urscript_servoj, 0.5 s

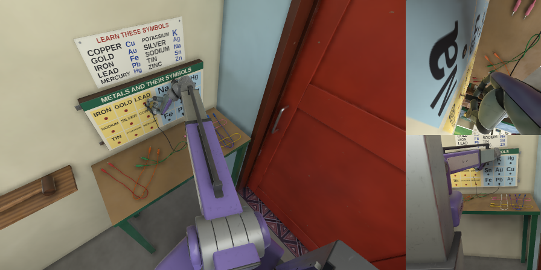R joints 32 90 175 59 -96 99, 713 -166 285, 53 84 10, -10 18 -98, 0, tips 17 40 103, 18 62 104, 7 32 70, -8 29 65, -17 31 57. Torso joints 656. Base. Camera 12 115 855, 48 -46 -74, -69 -72 0
servoj([0.5586, 1.5701, 0.175, 1.0371, -1.6796, 1.7192])
rq_move(255)
set_thumb([0.017, 0.040, 0.103])
set_index([0.018, 0.062, 0.104])
set_middle([0.007, 0.032, 0.070])
set_ring([-0.008, 0.029, 0.065])
set_little([-0.017, 0.031, 0.057])
set_torso([0.656])
set_base([0.000, 0.000, 0.0000])

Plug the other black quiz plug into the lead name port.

servoj([0.5612, 1.5710, 0.169, 1.0375, -1.6817, 1.7180])
set_thumb([0.020, 0.053, 0.095])
set_index([0.021, 0.049, 0.097])
set_ring([-0.008, 0.029, 0.063])
set_little([-0.016, 0.031, 0.058])
set_base([0.000, 0.000, 0.0002])
